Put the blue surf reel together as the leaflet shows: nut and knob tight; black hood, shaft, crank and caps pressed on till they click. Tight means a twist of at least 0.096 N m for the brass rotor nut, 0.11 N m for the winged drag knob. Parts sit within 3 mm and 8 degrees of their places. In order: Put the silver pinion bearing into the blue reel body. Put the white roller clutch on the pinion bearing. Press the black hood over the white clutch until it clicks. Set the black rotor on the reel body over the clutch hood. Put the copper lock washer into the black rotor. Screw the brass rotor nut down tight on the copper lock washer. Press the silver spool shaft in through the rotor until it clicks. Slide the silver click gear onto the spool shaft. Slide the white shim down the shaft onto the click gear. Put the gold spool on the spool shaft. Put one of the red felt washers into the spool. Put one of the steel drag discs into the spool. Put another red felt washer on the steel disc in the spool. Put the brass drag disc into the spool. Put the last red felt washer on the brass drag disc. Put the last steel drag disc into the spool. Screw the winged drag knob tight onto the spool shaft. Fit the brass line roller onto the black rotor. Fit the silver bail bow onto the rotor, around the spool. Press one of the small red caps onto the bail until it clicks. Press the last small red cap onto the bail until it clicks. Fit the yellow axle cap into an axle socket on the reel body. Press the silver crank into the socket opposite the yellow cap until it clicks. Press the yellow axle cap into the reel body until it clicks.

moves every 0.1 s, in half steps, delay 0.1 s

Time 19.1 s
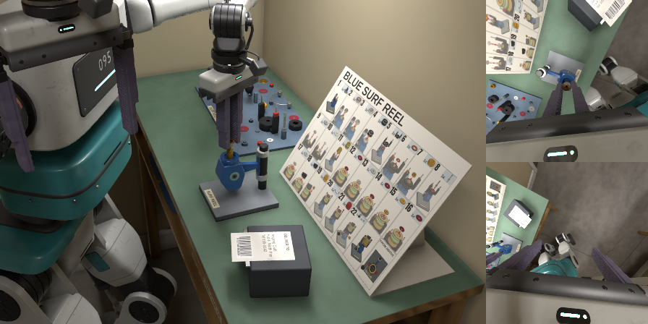C534 R451592392500600500422500438128e406560344 L497652489500600500434500424022e501591564

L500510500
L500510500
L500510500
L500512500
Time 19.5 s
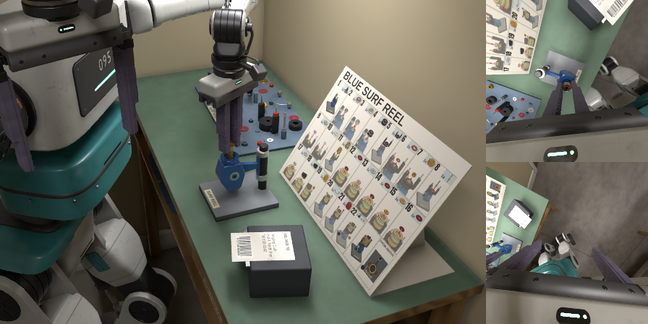C534 R452592392500600500422500438128e406560344 L497655490500600500435500424022e501593564

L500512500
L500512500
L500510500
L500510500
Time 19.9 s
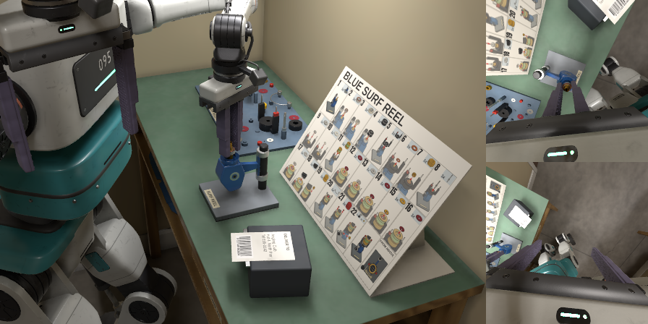C534 R452592392500600500422500438128e406560344 L497657489500600500435500424022e501594564

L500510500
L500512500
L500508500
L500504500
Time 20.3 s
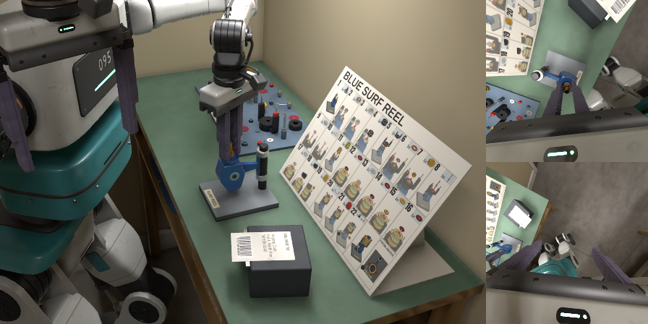C534 R451592392500600500422500438128e406560344 L497660489500600500434500424022e501595565

hold
hold
L500500500
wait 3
L500500500500500500510
L500500500500500500509
hold
hold
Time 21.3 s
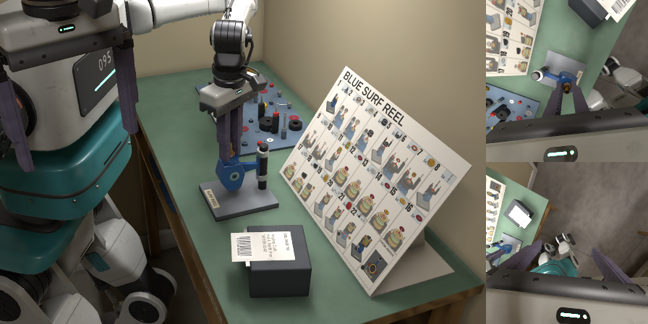C534 R452592392500600500422500438128e406560344 L497660490500600500435500424032e501595565

L500492500
L500474500
L500452502500496500500
L500432510500486500500
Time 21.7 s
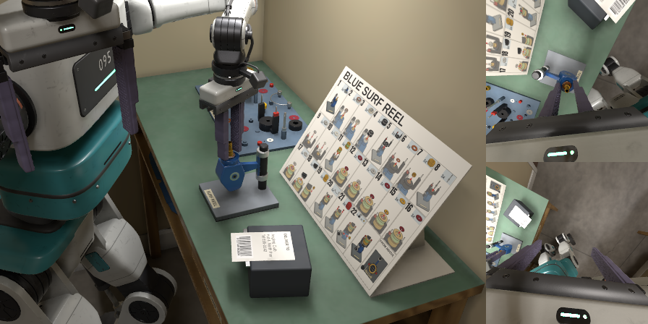C534 R452592392500600500422500438128e406560344 L497656490500600500435500424031e501593565

L500426522500480500500
L500438541500478500500
L500460561500478502500
L500484584502476502500
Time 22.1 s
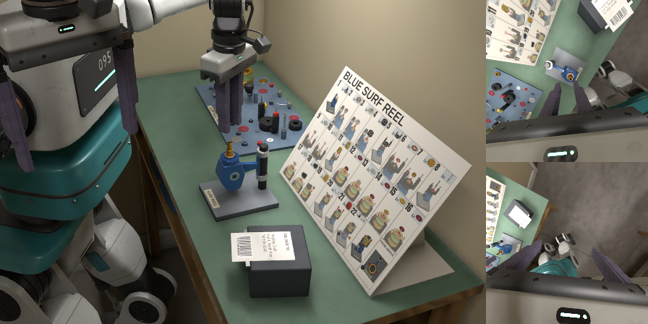C534 R451592392500600500422500438128e406560344 L497641497500600499447500415031e495587573

L500504596502474500500
L501518598500474500500
L501528598500474500510
L500534596502474502500
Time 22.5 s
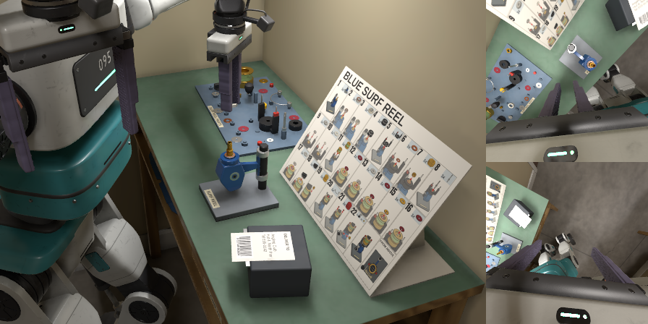C534 R451592392500600500422500438128e406560343 L497643518500600499465499406031e478593592

L502536595502474502500
L502538595502474500500
L500538594502474500500
L499540592502474500500
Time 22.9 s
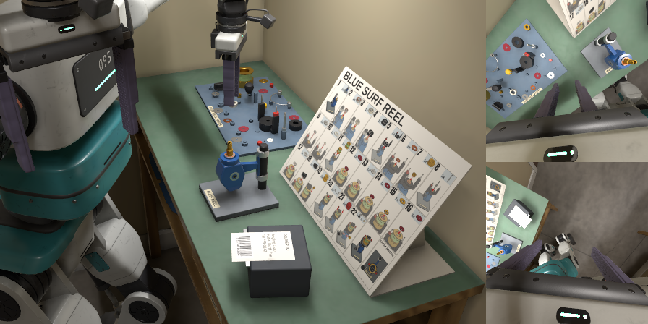C534 R452592392500600500422500438128e406560343 L498650536500600499482499402041e461596601

L502540593502472500500
Re500500500 L502540593500472500500e417508514
L501542591500474500500
L501542591502474500500
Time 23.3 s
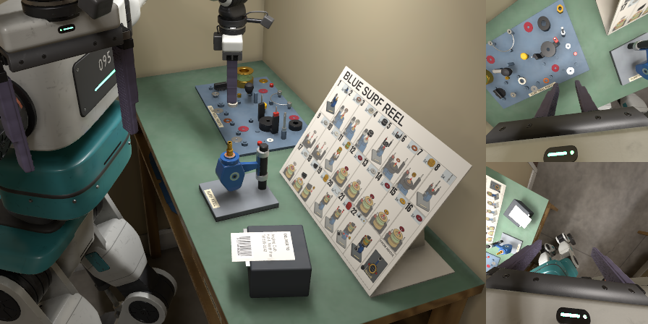C534 R451592392500600500422500438128e406560344 L498660560500600499506499400041e437598606

L499542592502474500500
L499542592502474498500
L501542591502474498500e465502499
L503544587502474500500e478502500
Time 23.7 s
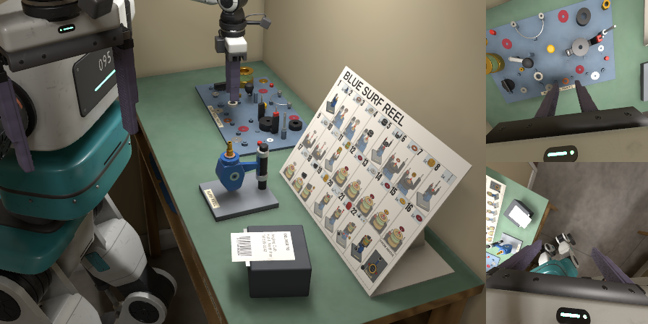C534 R451592392500600500422500438128e406560344 L498669578500600499524499403041e429597606

L501542577502476500500e488500500
L500538563502480500500e492500502
L501534547502484500500
L501528528502488500500
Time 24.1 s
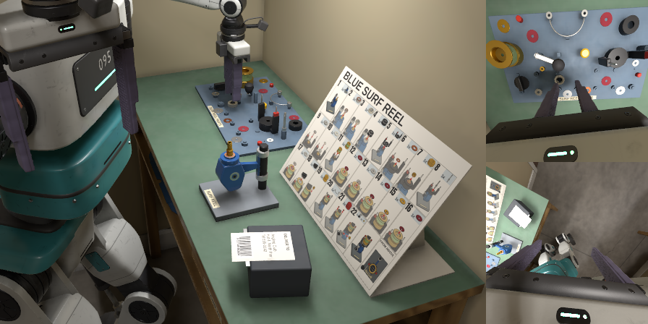C534 R451592392500600500422500438128e406560344 L498679596500600500542500409041e426598606

L501520514
L499508504500498498500
hold
hold
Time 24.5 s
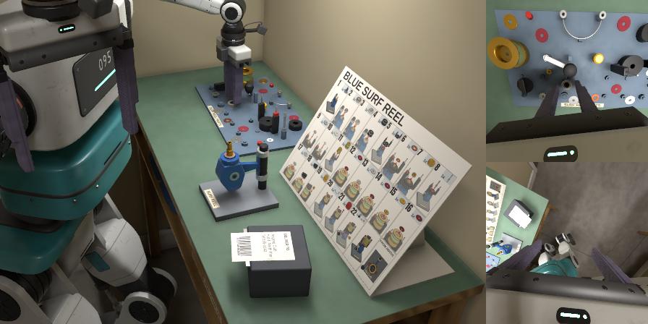C534 R452592392500600500422500438128e406560344 L498683599500600500546500411041e425598606

hold
hold
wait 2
L500512500500500502500
L500520500
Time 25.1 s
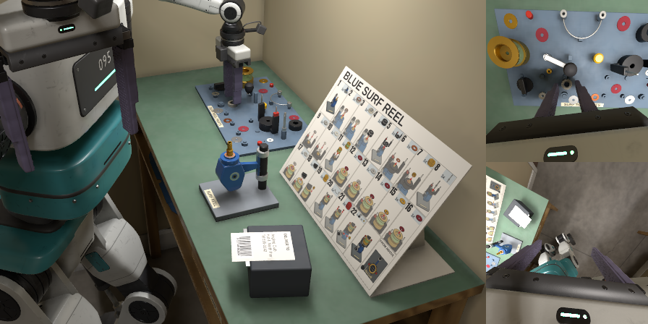C534 R451592392500600500422500438128e406560344 L498684599500600500546500411041e426597606

L502520502
L502514500
L500508500
L500502500
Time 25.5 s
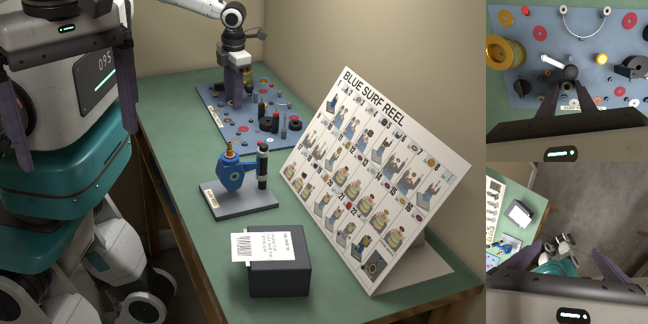C534 R452592392500600500422500438128e406560344 L498687599499600500546500411041e427597606

hold
L500500500500500500460
L500500500500500500460
L500500500500500500460
hold
L500500500500500500467
hold
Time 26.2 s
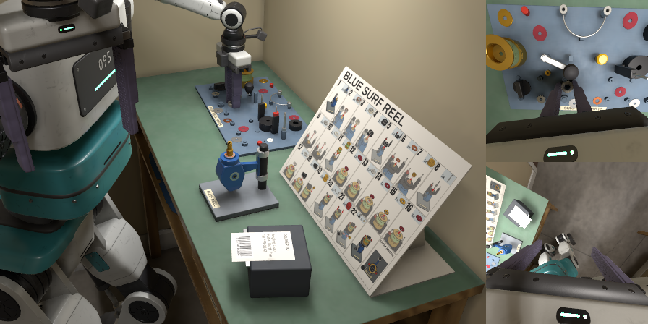C534 R452592392500600500422500438128e406560344 L498687599500600500546500411028e427597606

L500496500
L500476498
L500458492500504498500
L499456472500512500500
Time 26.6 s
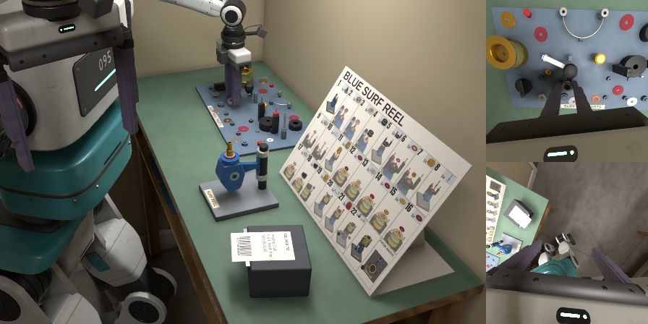C534 R452592392500600500422500438128e406560344 L499682599500600500545500411028e426597606

L498462447500518500500e500506502
L499466423500526500500e509508502
L500468404498530500500
L498470396498532502500
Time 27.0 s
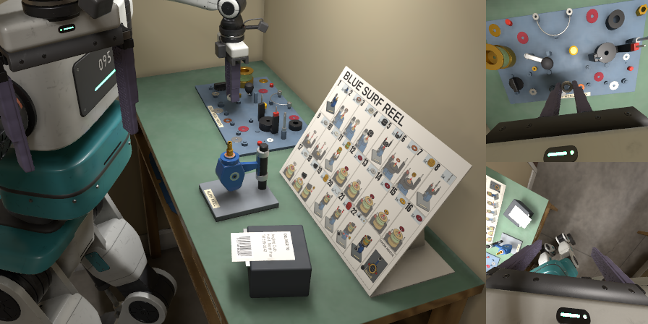C534 R451592392500600500422500438128e406560344 L498674582501600500528500404028e427598606

L498472396498532502500
L498472396498532500500
L498472396500532500500
L498472396500532500500
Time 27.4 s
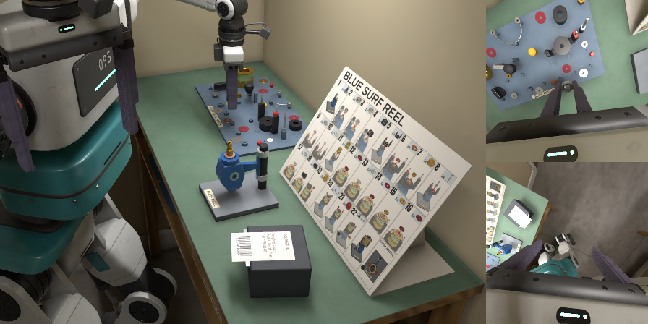C534 R451592392500600500422500438128e406560344 L498667559500600501503501400028e439598606

L500470396498530500500
L500468396498530500500
L498468396498532502500
Re500500500 L498468396498532500500e606488457
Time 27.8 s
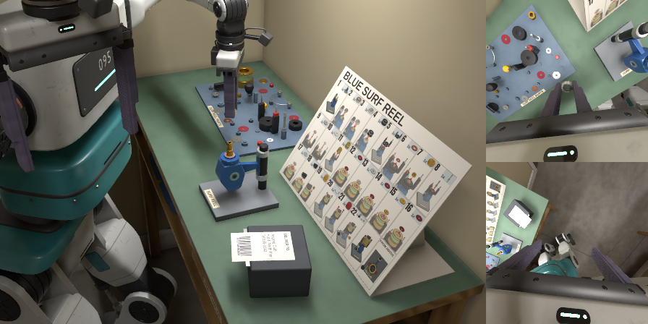C534 R451592392500600500422500438128e406560344 L497660536500600501478501402028e461598601

L499466398498532500500e602478448
L499464398498532500500
L499466398498532500500
L499468398498532500500
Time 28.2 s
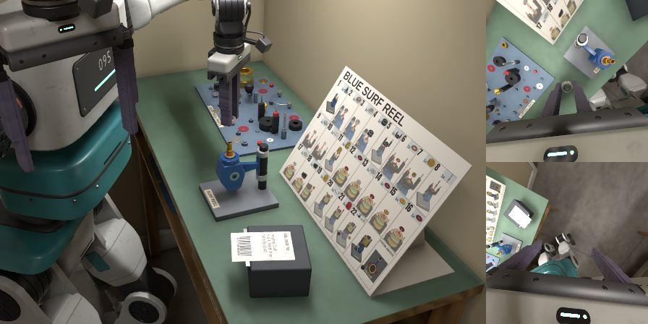C534 R452592392500600500422500438128e406560344 L497653513500600501455501411028e484593586

L497470403498530500500
L500476414498526500500
L499486431498520500500
L499498453498514500500
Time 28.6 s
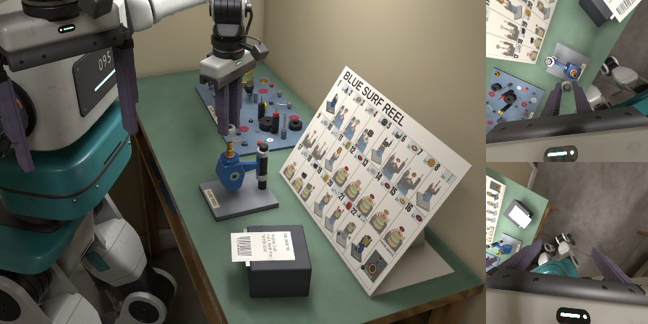C534 R452592392500600500422500438128e406560344 L496647494500600500438500422028e499589568

L501508473498510498500
L500508488
L499504496500502500500
hold
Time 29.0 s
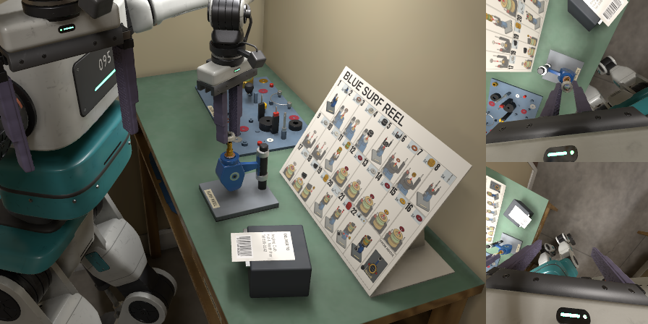C534 R451592392500600500422500438128e406560344 L496649490500600500434500425028e501589565

hold
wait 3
L502500500
L506500497
L506502497
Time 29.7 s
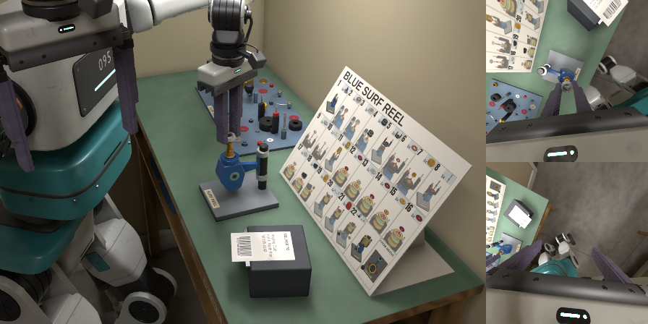C534 R451592392500600500422500438128e406560344 L497649490500600500434500425028e501589564

L502504498
L500506500
L500510500
L500512500
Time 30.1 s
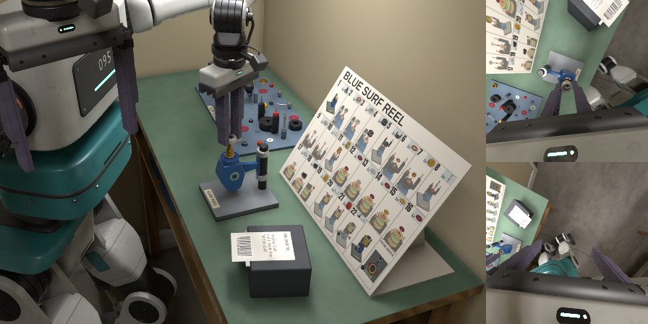C534 R451592392500600500422500438128e406560344 L497650490500600500434500425028e501590564

L500512500
L500510500
L500510500
L500512500
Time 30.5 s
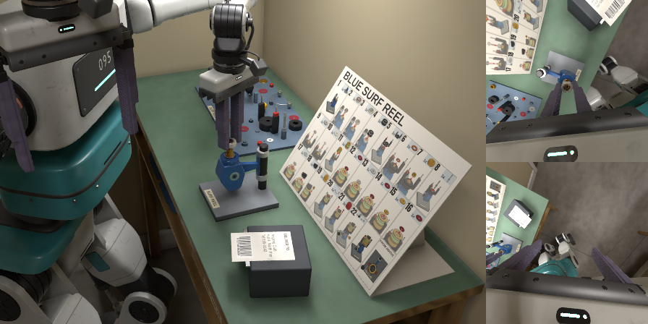C534 R451592392500600500422500438128e406560344 L497652490500600500434500425028e501591564

L500512500e499498504
L500510500
L500510500
L500512500
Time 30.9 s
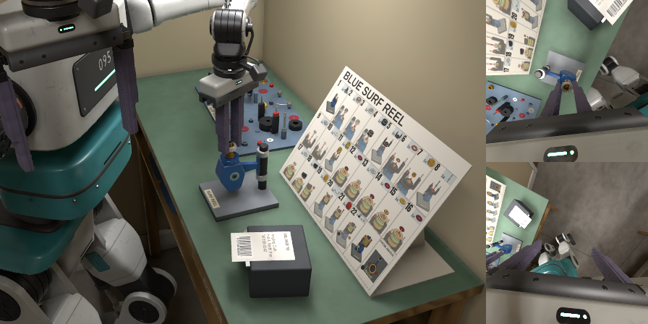C534 R451592392500600500422500438128e406560344 L497655489500600500434500425028e501592565

L500512500
L500510500
L500510500
hold
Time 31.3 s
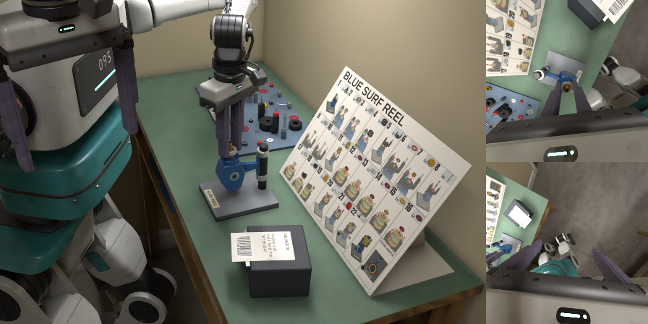C534 R452592392500600500422500438128e406560344 L497657489500600500434500425028e501593565

hold
hold
L500500500500498500510
L500500500500500500509
L500500500500500500500
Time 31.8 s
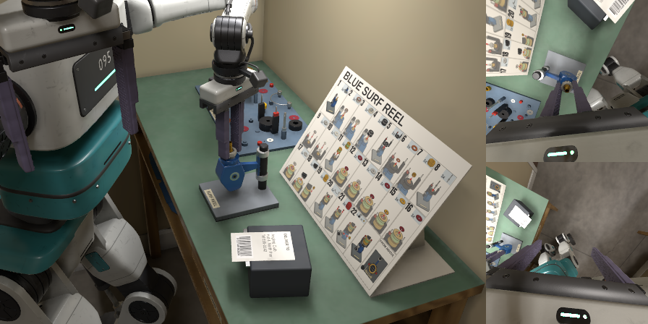C534 R452592392500600500422500438128e406560344 L497658489500600500434500425030e501593565

hold
L500490502
L500466502
L506450511
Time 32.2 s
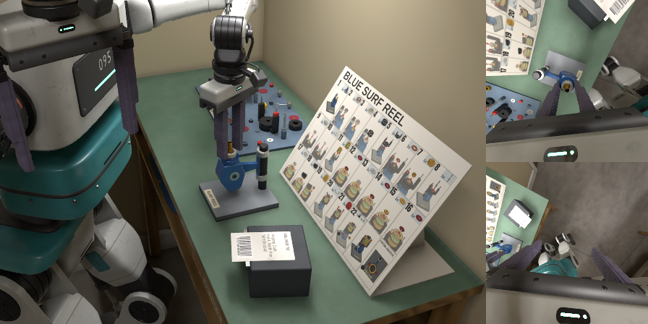C534 R452592392500600500422500438128e406560344 L497657490500600500434500425037e501593565

L516446528
L528456550500502500500
L541474574
L550490588
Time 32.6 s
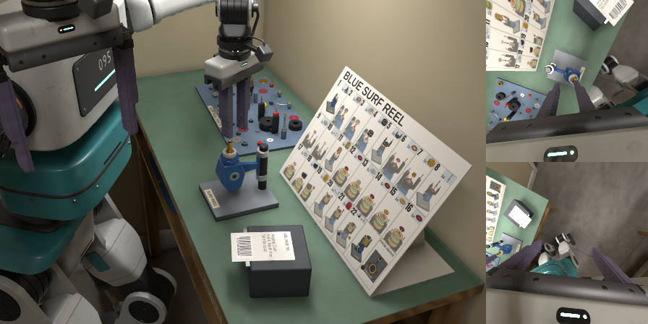C534 R451592392500600500422500438128e406560344 L501646496500600500434500425037e497589570

L552502592
L553510594502502500513
L553514594e450512548
L553516594e451506542
